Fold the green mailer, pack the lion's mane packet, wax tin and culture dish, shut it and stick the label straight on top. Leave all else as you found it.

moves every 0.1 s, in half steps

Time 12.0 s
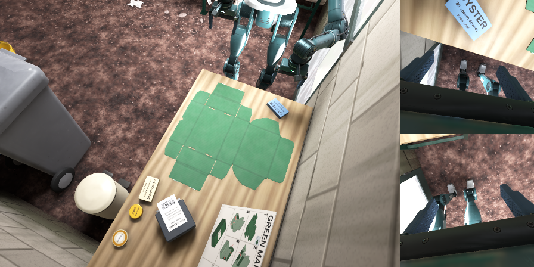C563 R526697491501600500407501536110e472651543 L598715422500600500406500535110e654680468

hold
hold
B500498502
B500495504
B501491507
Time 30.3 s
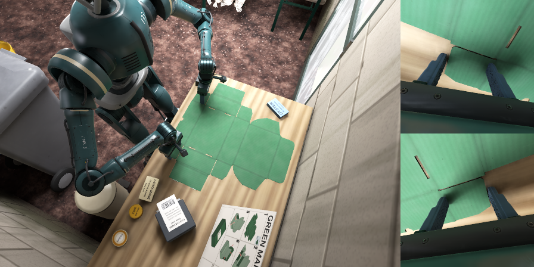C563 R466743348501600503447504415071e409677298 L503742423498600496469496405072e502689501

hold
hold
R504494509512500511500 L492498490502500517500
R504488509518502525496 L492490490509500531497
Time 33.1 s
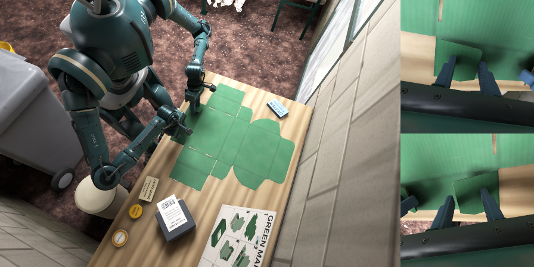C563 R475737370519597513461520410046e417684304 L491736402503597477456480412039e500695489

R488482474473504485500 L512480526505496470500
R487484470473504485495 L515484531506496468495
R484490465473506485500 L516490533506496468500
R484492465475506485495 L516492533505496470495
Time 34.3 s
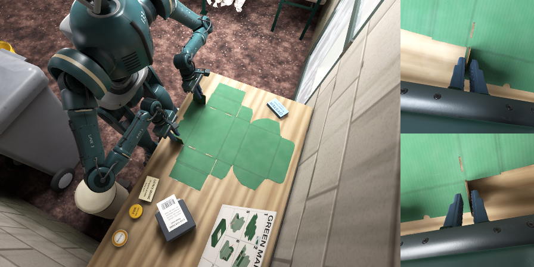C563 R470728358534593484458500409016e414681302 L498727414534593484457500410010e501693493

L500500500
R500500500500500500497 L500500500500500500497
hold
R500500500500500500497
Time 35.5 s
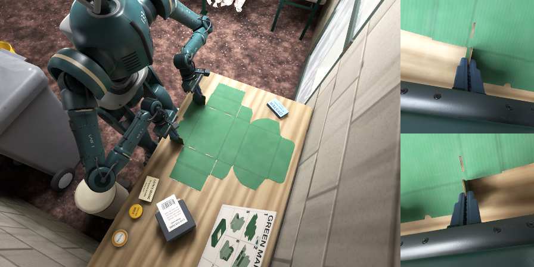C563 R471728358534593484457500410002e414681302 L497727414533593484457500410002e501693493

hold
R507500496505500514500 L509498496507500512500
R515498491512500528500e529480493 L517496492514498526500e522488477
R519498490516498535500 L521496491516498533500e526488472
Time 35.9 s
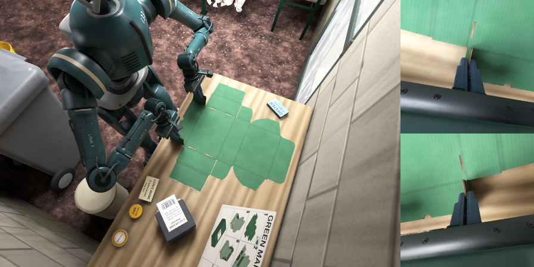C563 R472727357525596488457500410002e417680301 L499727413525596488457500410003e503691491

R519500490516498535500 L521498491516498535500e524490471
R519502490516500535500 L521500491516500535500e526484472
R521504489514500535500 L523502491516500533500e532474471
R521508489514498535500 L523504491516498533500e534470472
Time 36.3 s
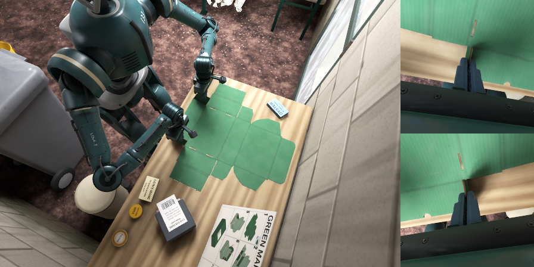C563 R476726355501600499457500410002e424677301 L503726411501600499457500410003e509688485

R521510489516498535500 L523508491518498534500e533470469
R522514487516500533500 L523510491516498533500e529470468
R521518489514500533500 L523514491516500533500e525474467
R519520488512498532500 L521516491515500531500e522476464
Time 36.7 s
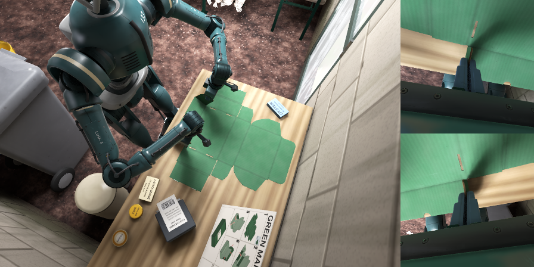C563 R480726353476596512457500410002e432676304 L507726409475596511457499410003e516681478

R519524488513498530500e540498521 L521520491515498529500e518478461
R524532488509500521500e533490515 L525528490510498519500e516480469
R527540484e526496513 L530536487e512482476
R529548485500498500505e517506515 L530544487500500498505e505494481
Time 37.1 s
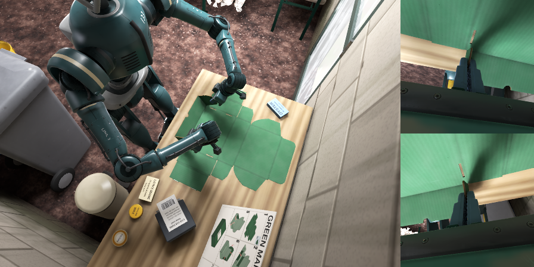C563 R486729351460590518457499410003e440675308 L512729407460590518457499410003e520676471

R526552486497498495500 L528550488500500494500e498504483
R521556489498498493500 L523554489498500491500
R517550492498498491500 L518548494498498491500
R503520497 L504518499
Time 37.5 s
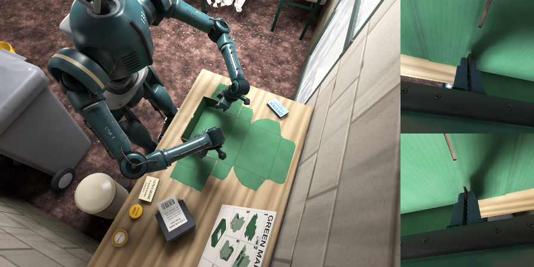C563 R491737348462591517457499410003e443676311 L518737404463591517457499410003e519677467

R493488502499498496521 L495488505499500496521
R491480504 L493480504
hold
hold
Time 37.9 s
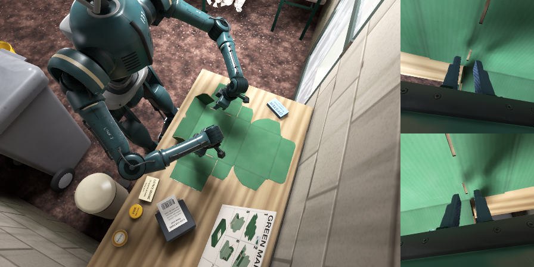C563 R489735349464592516458500409024e441676310 L517734405464592516457500409024e519676469

R500502500
hold
hold
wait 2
R500504451495496480540 L538504528489506485540
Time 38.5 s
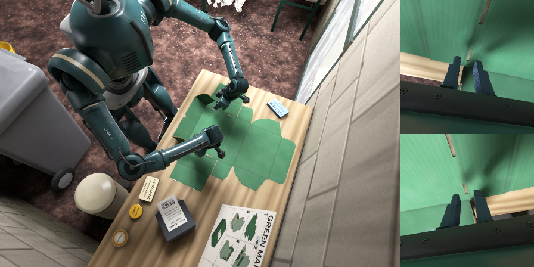C563 R490735349464592516458500409024e441676310 L517735405464592517457500410024e519676469

R498506402491492463540 L573506560477510469540
R483504380489490454540 L582506583471512462540
R471506385489488456535 L567508592472512464533
R461518395490490465500e390470455 L554518594478510472500
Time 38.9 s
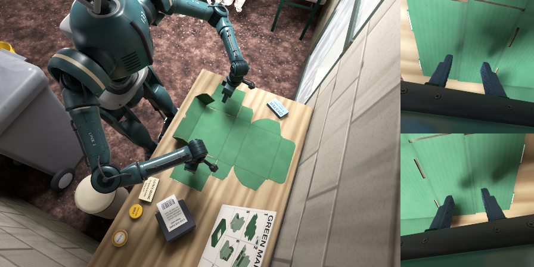C563 R487736330488599509464504407048e421671298 L530736417485599503451495413051e518672491

R459528409494494476500e408472470 L541530589487506480500
R474536448 L522538553494502490500
R490536481499500496500 L507536520
R500524498 L500524502
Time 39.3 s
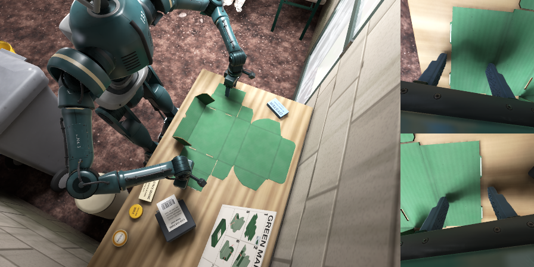C563 R481743314502600506469506405069e409669294 L537743432497600494447494415070e513671504

R500508500 L500510500
hold
hold
R504504509 L499506496
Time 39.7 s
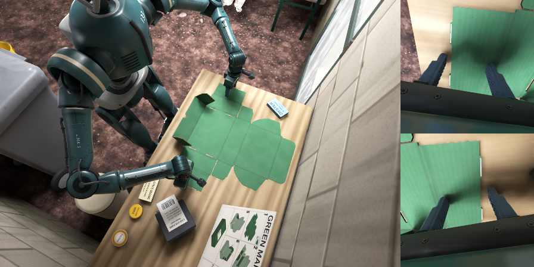C563 R481743314503600505469505405069e409669294 L537743432498600495447495415070e513671503

R508502518 L498504491
R512502526 L494504484498502501500
R512502526 L491504477
R508502517 L491504479
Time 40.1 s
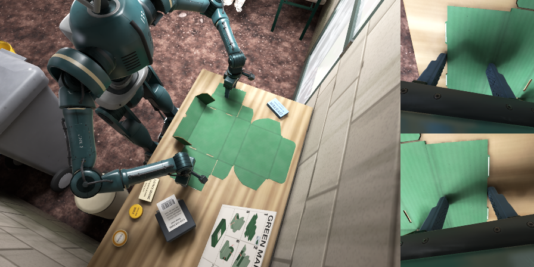C563 R482743318502600504469504405071e411670295 L537743431498600496447496415072e513671502

hold
hold
R503494511497498487500 L493498488489502487500
R503488511490498473496 L493490488482502475496
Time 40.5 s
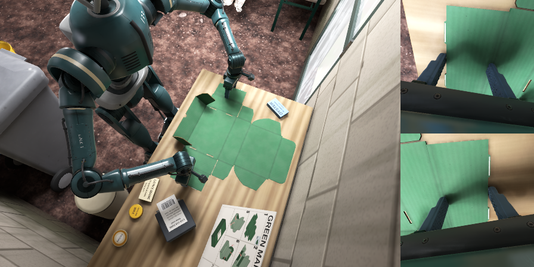C563 R482743317505600502468503405071e410670295 L537743430502600495447496415072e513671503

R503482513489498464500 L492486490479502468500
R505480514493498463495 L493482488479500470500
R507478512502508469500 L495480486478492480495e486488531
R510476511510516476495 L498476485475484494500
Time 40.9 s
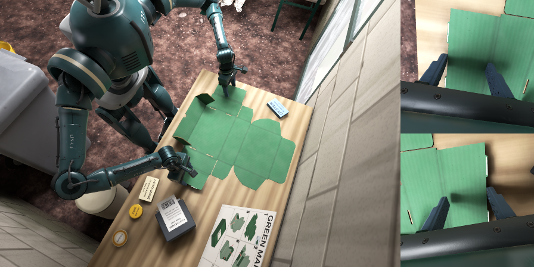C563 R482740317528596493467503406067e400667293 L537739430523596483449497414068e508669512

R510474511519520482500 L500474485474480504495
R510472511522518485495 L500472485475482508500
R510470511527516490500 L498470485474484512495
R511468515531512493495 L494468482475488518500
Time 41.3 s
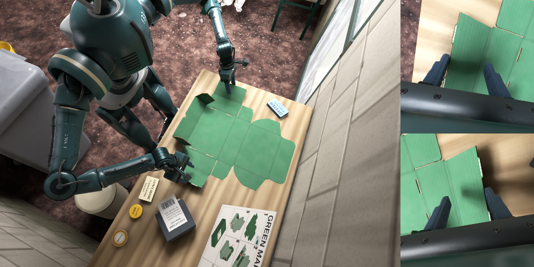C563 R483734318537593501455519413061e395664292 L538733429523593471461481410061e506666516

R511468521532502496500 L489468477478498523495
R512472528529492501495 L487472472481508524500
R514494533516488510500 L482494465497512520495
R516516535499486520495e559522505 L480516464515512512500
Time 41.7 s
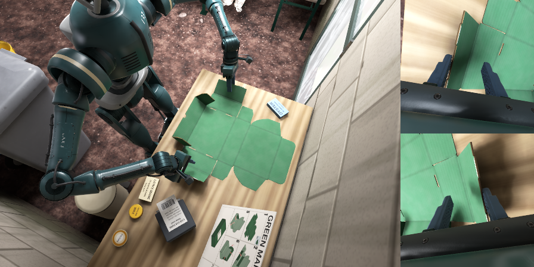C563 R485729321536592517456533416053e396663292 L536728426510592461463467413053e507664516

R514530535485490527500 L482528465530510505495
R513530530476494529495 L485530469537508499500
R512528528472496528500 L487528472540504498495
R512526524470496528500 L488524474540502496500
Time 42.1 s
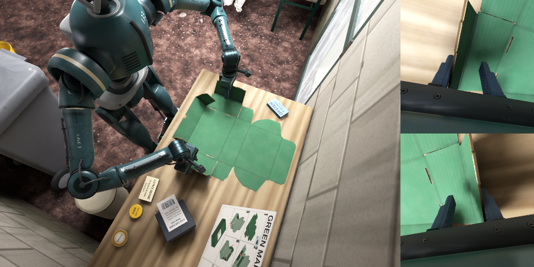C563 R488734327518598507457514411044e412669295 L533734420506598482458486410045e514671501

R511526521470500528500 L491522479541500494500
R508524518470502529500 L492520482541498494500
R507520514470502529500 L494518484541498494500
R505514512473500526500 L495512488536498495500
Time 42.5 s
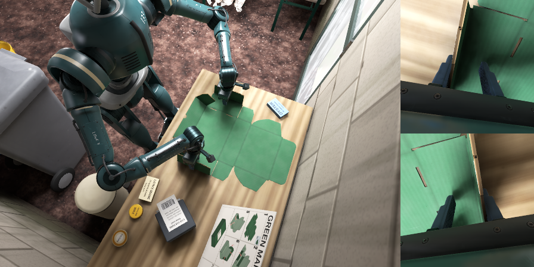C563 R490739331495598483458483411044e429674302 L531739416510599514458517411044e519675483

R500492498496500509500 L500492500510500502500e509492482
R493472486520500493500 L507472514481500512500
R487460472530500487500 L513462530469500515500
R481460462528500488500 L517462539474500514500
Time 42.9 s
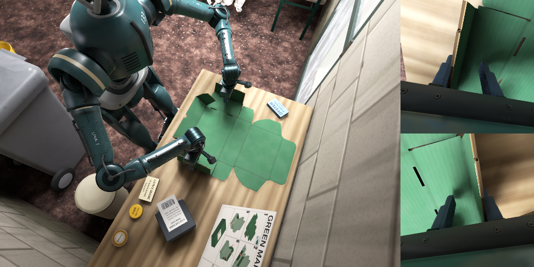C563 R489736330494599488458486410044e425672299 L532736417506599511458513410044e519672488

R480466456523500489500e433462464 L520466542479500511500
R479472453519500490500e437466472 L522472545481500510500
R478478449517500492500 L524480552483498508500
R477488451514500493500 L522488551486500507500
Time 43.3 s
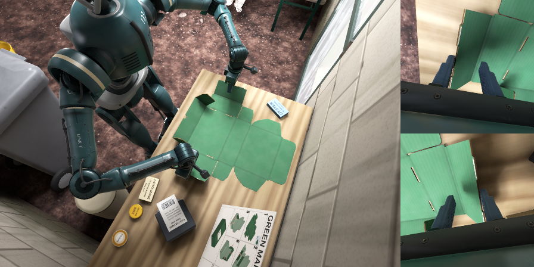C563 R484729319502600506458506410043e412665293 L537729428497600494457494410044e515667503

R486494465 L514494533493500504500
hold
hold
L500502500500500500500
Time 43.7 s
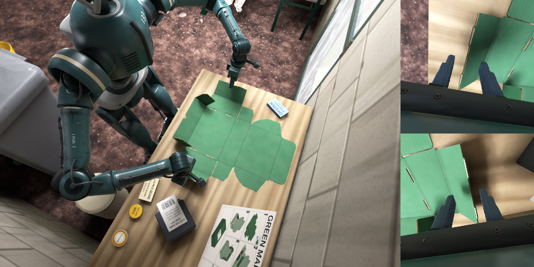C563 R482729315504599509458510410043e407664292 L539728432495599491457490410044e514665507

hold
L500500500
R507500498500500500526 L507500496500500500526
R545500478498496500500 L545500476500504500500
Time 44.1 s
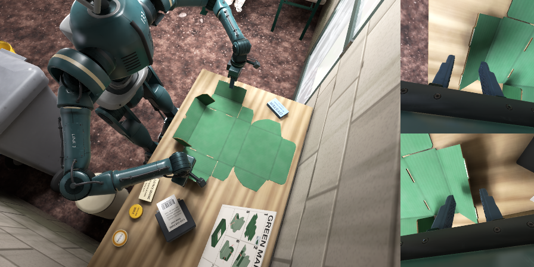C563 R482729315504599509458510410045e408664292 L539728432495599491457490410046e514665507

R589500459498494500500 L586500456502506499500
R612502450498492501500 L607500445502508499500
R610506458496492501500 L602504441503508497500
R594520497496492501500 L561520429503508497500e527504402
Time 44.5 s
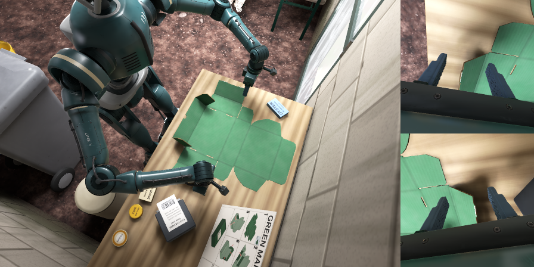C563 R503729306503600508463509408069e427667297 L559728421496600492453491412070e521667489

R574540542496492499500 L514540415503508497500
R557556576496490499500e565522545 L478556408503508497500
R540560585496492499500 L462560414503508497500
R523552557 L470552447
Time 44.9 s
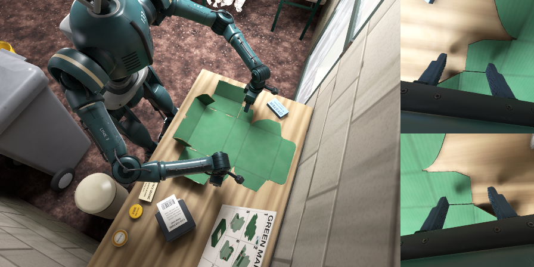C563 R515738316502600506468507405069e441671307 L558737405496600495448493415070e522671471

R507540522498498500500 L487540480
R500522502 L498522500
L500510502
hold
